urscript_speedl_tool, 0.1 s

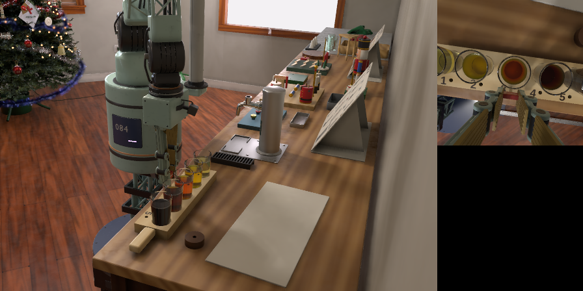R -124 602 1130, 0 100 0, -34 0 -94, 26. Camera 1489, 1 41 91, 100 -4 0

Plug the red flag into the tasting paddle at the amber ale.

speedl(in_tool([-0.002, -0.002, 0.025, 0.00, 0.00, 0.00]), a=5)
rq_move(237)
